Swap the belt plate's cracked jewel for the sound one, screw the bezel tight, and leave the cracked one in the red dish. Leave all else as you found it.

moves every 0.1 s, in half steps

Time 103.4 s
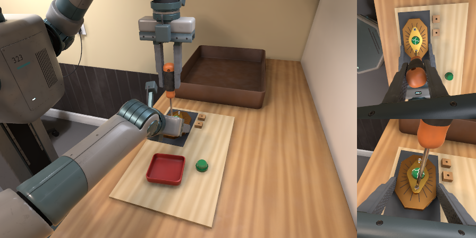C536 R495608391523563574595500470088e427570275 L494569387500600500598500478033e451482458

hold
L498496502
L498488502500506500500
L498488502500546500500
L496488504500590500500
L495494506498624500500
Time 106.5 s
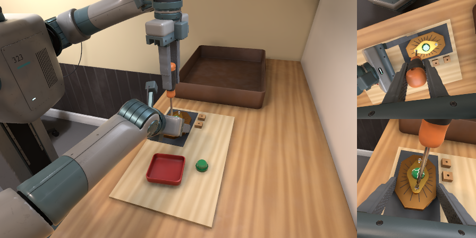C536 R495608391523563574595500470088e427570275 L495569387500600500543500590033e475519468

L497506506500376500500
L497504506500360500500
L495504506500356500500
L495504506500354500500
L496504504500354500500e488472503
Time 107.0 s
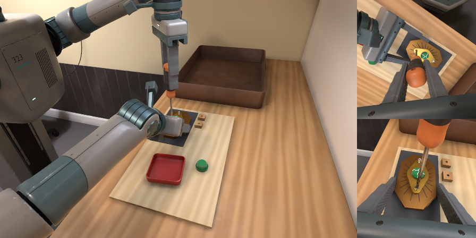C536 R495608391523563574595500470088e427570275 L494569388500600500452500588033e474514470

L494504503500352500500
L494504503500352500500
L494504503500354500500
L494504501498354500500e484466499
L494504501498354500500
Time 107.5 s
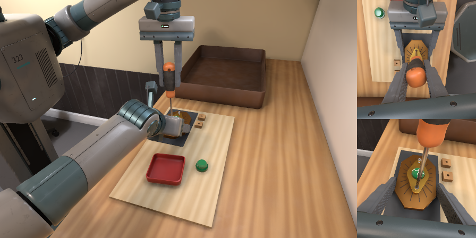C536 R495608391523563574595500470088e427570275 L494569389500600500400500503033e470507470

L494504499500352500500
L494504499500352500500
L496504498500352500500e475462488
L496504498500354500500
L496504498500354500500
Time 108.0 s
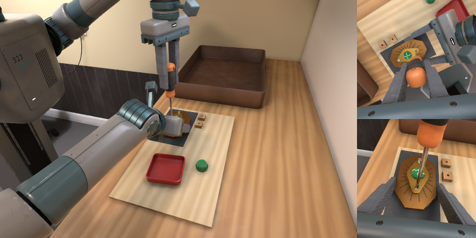C536 R495608391523563574595500470088e427570275 L493569388500600500448500415033e465498468

L496504498500354498500
L498504498500352498500
L498504498500352498500e468460475
L500504498500352500500
L500504498500354500500
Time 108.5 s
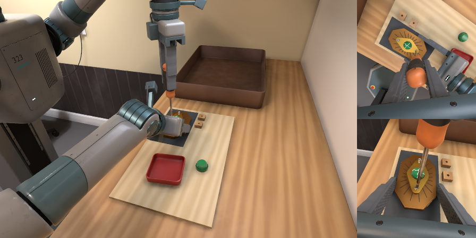C536 R495608391523563574595500470088e427570275 L493569387500600500547500412033e459489464

L502504500500354500500
L502504500500360498500
L500504502500398498500
hold
hold
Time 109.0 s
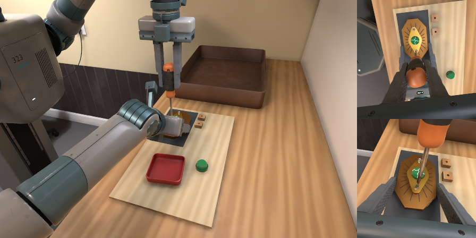C536 R495608391523563574595500470088e427570275 L494569387500600500597500475033e453483460

L500504502500492500500
hold
hold
hold
L498496504
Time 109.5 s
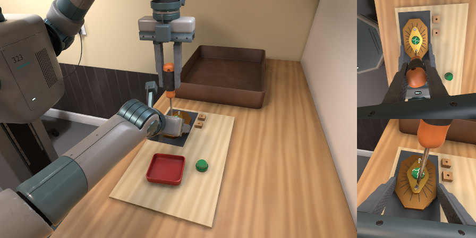C536 R495608391523563574595500470088e427570275 L494569387500600501598500478033e452483459

L498488504498506500500
L498488504498546500500e509510509
L496488504500590500500
L494494503500624500500
L496496504500638500500
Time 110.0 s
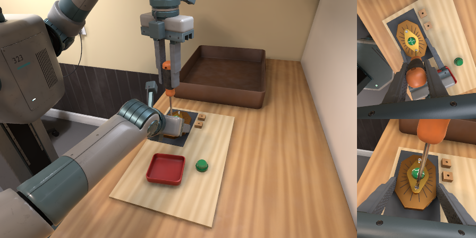C536 R495608391523563574596500470088e427570275 L493568387500600501575500434033e455485462

L497498506500642500500
L495498506500644500500
L495498506498644500500
L497498506498644500500e535544517
L497498506500644500500
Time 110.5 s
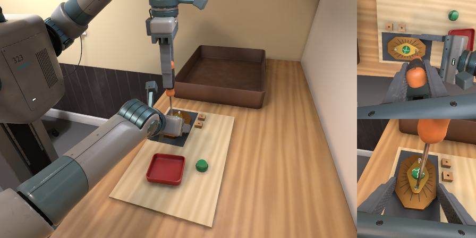C536 R495608391523563574596500470088e427570275 L493568388500600500481500402033e462494467

L499498506500644500500
L500498504500644500500
L500498504500644500500
L502498504500644500500e526544504
L502498504500646502500
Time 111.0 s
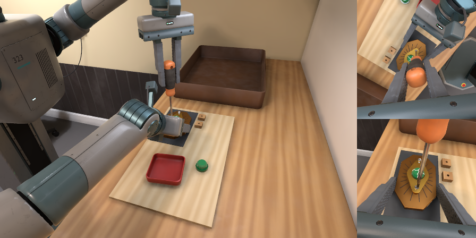C536 R495608391523563574595500470088e427570275 L494567388500600500406500467033e468503470

L502498504500646502500
L502498504500644500500
L502500502500644500500e516538497
L500498500500644500500
L500498500500644500500
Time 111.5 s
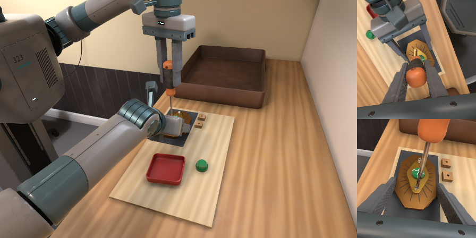C536 R495608391523563574595500470088e427570275 L494568388500600500424500565033e472510470

L500498500500644500500
L500498500500644500500
L500498498500646500500e511530489
L498500498500646500500
L498502498500638500500
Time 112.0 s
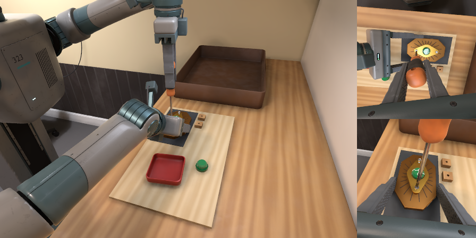C536 R495608391523563574595500470088e427570275 L495568388500600500519500598033e475517469

L498508500500598500500
L498512502500546500500
L498510504500474500500
L498506504500414500500
L497506506500376500500e493482505
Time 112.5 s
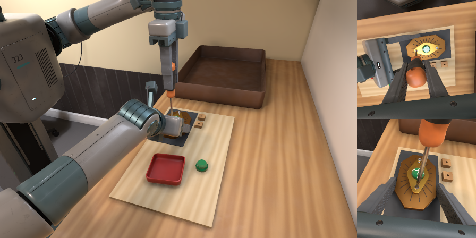C536 R495608391523563574595500470088e427570275 L495569388500600500521500598033e475519469

L497506506500360500500
L495504506500356500500
L495504506500354500500
L495504506500354500500e488470503
L494504503500352500500
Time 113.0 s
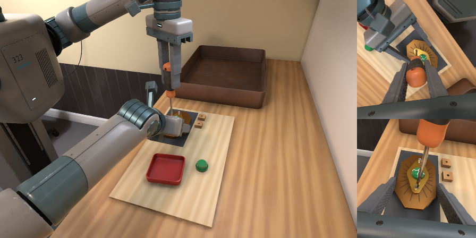C536 R495608391523563574595500470088e427570275 L494569388500600500428500569033e473513470

L494504503500352500500
L494504501500352500500
L494504501498354500500
L494504501498354500500
L494504499498354500500e482466496
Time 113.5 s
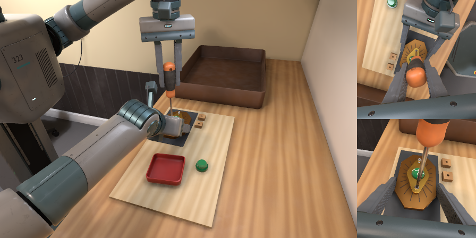C536 R495608391523563574595500470088e427570275 L494569389500600500404500472033e470506470

L494504499500354500500
L494504497500352500500
L496504498500352500500
L496504498498352500500e475460486
L498504498500354500500
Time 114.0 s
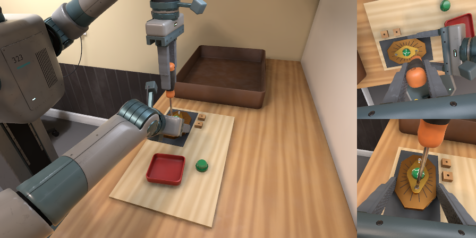C536 R495608391523563574595500470088e427570275 L493569388499600500477500403033e465498468

L498504498500354498500
L498504498500354498500
L500504498500352498500
L500504500500352500500
L502504500500352500500e463462467
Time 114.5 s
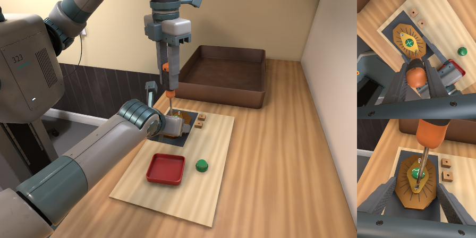C536 R495608391523563574595500470088e427570275 L493569387500600500572500431033e459489464

L502504500500354498500
L502504502500354498500
L502504502500360498500
L502504502500398500500
hold
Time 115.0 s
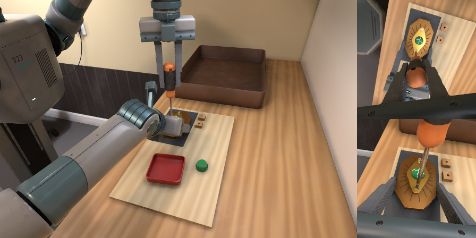C536 R495608391523563574595500470088e427570275 L494569387500600500599500515033e450481458

hold
hold
hold
hold
L498490504
L498472504
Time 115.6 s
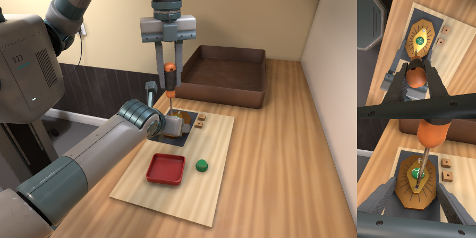C536 R495608391523563574595500470088e427570275 L494569387500600500598500519033e449480457

L497444508
R498498502500500500516 L498424518
L499434554
L502452593
L505472623
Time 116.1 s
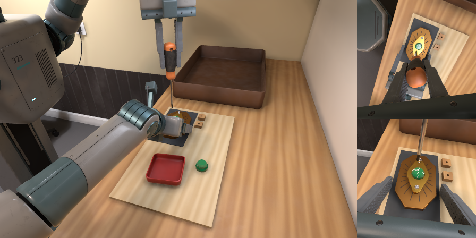C536 R495608391523563574596500470104e427570275 L495557396500600500598500520033e446476464

R500496504 L504482637
R500480504 L503486641
R500464504498500500491 L504488639
R501452510488500503500 L504488635
R503452516477500508488 L503490627
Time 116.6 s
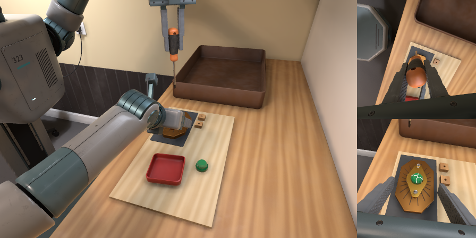C536 R495603392522565572596500470084e429567275 L496554424500600500598500520033e443472488

R504464524467500511500 L501492604
R506478525461500513491 L501494580
R506488525459500512500 L500496548
R506492521461500511496
R505494516467500509500
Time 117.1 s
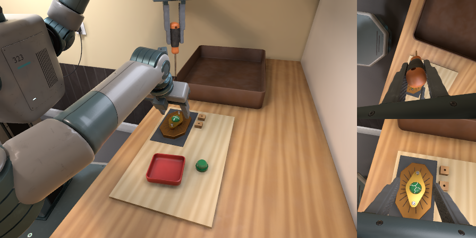C536 R497599397516584552596500471071e443554287 L497554437500600500598500520033e440472500

R501496512475500506500
hold
hold
R498498502
hold
hold
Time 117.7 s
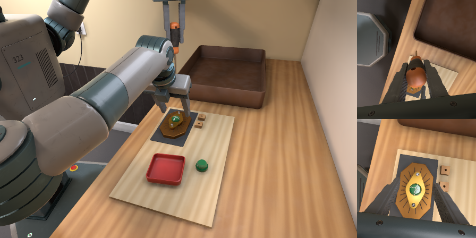C536 R497599398514588545596500471071e448549293 L496554437500600500598500520033e440472500

R500510502500500500497
R498522500
R498532500500500500497
R498532500
R498528500500500500497
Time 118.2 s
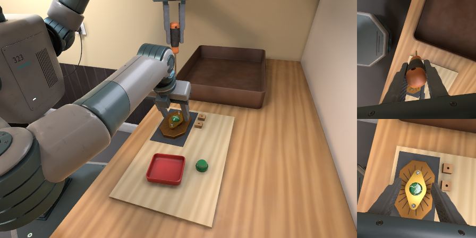C536 R497604398514588545596500471062e448551293 L496554437500600500598500520033e440472500

R498522502
hold
R498506502
hold
R498500500
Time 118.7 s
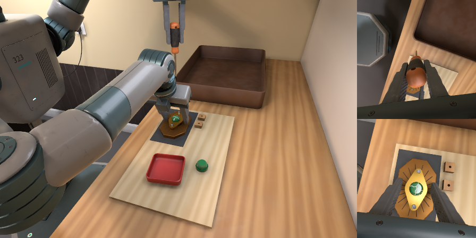C536 R497606398514588545596500471062e448553293 L496554437500600500598500520033e440472500

R498500500500500500497
hold
R498498500500500500497
hold
R498498500498500500497
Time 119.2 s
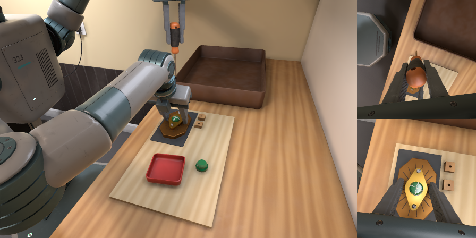C536 R497606398514588545596500471053e447553293 L496554437500600500598500520033e440472500

hold
R498498502500500500497
hold
R498498502500500500497
hold
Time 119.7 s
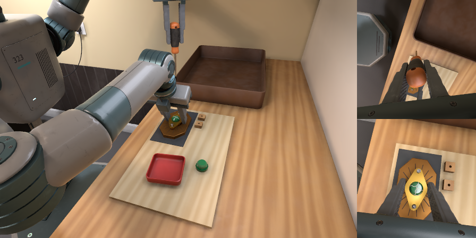C536 R497606398514588545596500471048e448553293 L496554437500600500598500520033e440472500

R498498500500500500497
hold
R498498500500500500497
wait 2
R498490502500500500497
R498484502
R500474502
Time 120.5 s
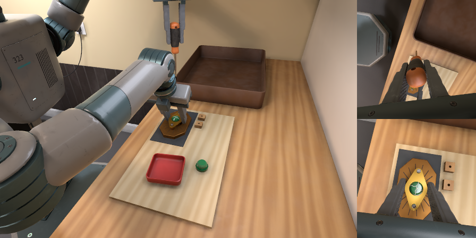C536 R497605398513588545596500471047e448553293 L497554437500600500598500520033e440472500

R500470502
R498468502
R498468502
R498476500
hold
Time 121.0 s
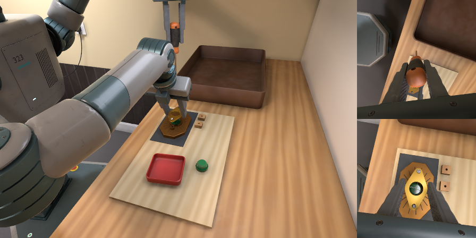C536 R497600398514588545596500471047e448550294 L496554437500600500598500520033e440472500

R498494500
hold
hold
R508498503500506500500e502492502
R520496506500514500500e507488511
R535496509500526500500
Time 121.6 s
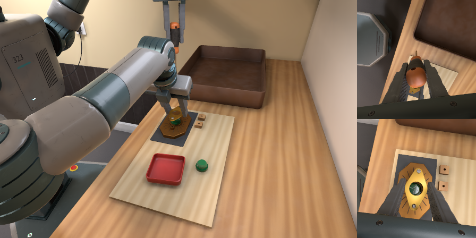C536 R498599398515588545595501468047e448548294 L496554437500600500598500520033e440472500

R547496510500534500500
R557496511500540498500
R561496512500544498500
R563494514500546498500
R563498514500546500500
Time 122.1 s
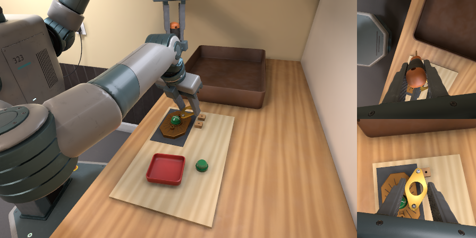C536 R510599401526588539582501443047e452546300 L496554437500600500598500520033e440472500

R555512511500540500500
R543530508500532500500
R528542505500520498500
R514544501
R504538500
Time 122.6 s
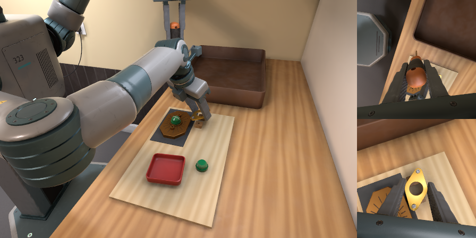C536 R519605402534588532568501427047e456548306 L497554437500600500598500520033e440472500

R498528500
R498516500
hold
hold
R498498502500500500513
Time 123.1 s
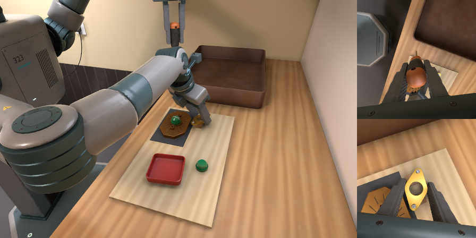C536 R519609402534588532568500427047e456550306 L496554437500600500598500520033e440472500

hold
hold
hold
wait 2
R498478500500504500500
R494456497498508500500
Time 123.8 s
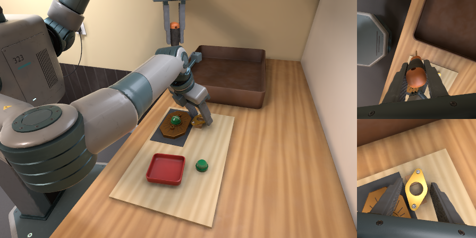C536 R519608402535588532567500426060e456550306 L497554437500600500598500520033e440472500

R474434494498514500500
R449426489498518500497e487444487
R417446483500520500500
R399470479500520500500
R403492479500516500500
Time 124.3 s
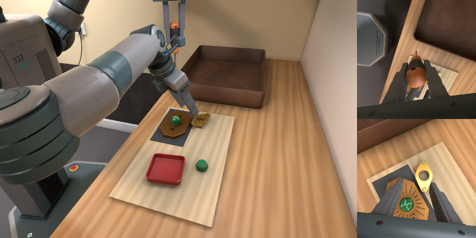C536 R506597399539588527557500418057e453541302 L496554438500600500598500520033e440472500

R423500485500512500500
R453500490
R476500496500502502500
hold
hold
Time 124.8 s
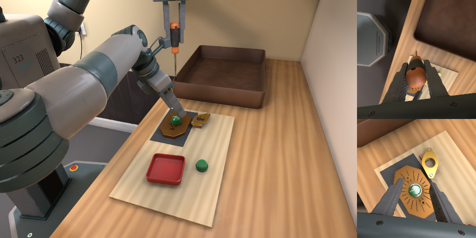C536 R498597398540588525554500416057e450540299 L497554437500600500598500520033e440472500

hold
R498510500500500500497
R498522500
R498530500500500500497
R498532500500500500497
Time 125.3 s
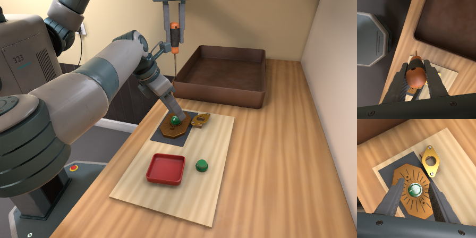C536 R498601398540588525554500416051e450542298 L496554437500600500598500520033e440472500

R498528500500500500497
R498522502500500500497
R498512502500500500497
R498506502500500500497
R498500500500500500497
